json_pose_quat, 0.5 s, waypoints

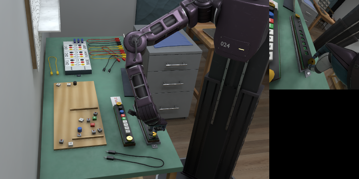R 324 -184 50, 0 0 -100, -100 4 0, 11, tips 13 23 104, 13 54 105, 5 38 53, -9 35 47, -18 35 43. Base. Camera 1223 226 896, -73 -42 -54, -54 84 7
{"arm": {"position": [0.324, -0.184, 0.050], "rotation": [0.002, -0.692, 0.722, 0.000], "gripper": 0.011, "thumb": [0.013, 0.023, 0.104], "index": [0.013, 0.054, 0.105], "middle": [0.005, 0.038, 0.053], "ring": [-0.009, 0.035, 0.047], "little": [-0.018, 0.035, 0.043]}, "base": [0.000, 0.000, 0.000]}

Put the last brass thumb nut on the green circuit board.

{"arm": {"position": [0.324, -0.184, 0.047], "gripper": 0.000, "thumb": [0.014, 0.037, 0.100], "index": [0.015, 0.039, 0.100]}}
